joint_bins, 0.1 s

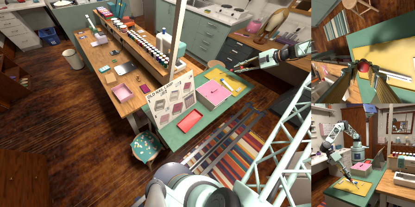R joints 12 65 56 45 63 9, 1109 -17 946, 20 60 -78, -63 -53 -57, 30. Torso joints 149. Base. Camera 40 245 1566, 48 27 -83, 50 -87 0

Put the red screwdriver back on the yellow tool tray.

133 138 121 144 139 154 0 128 128 128 128
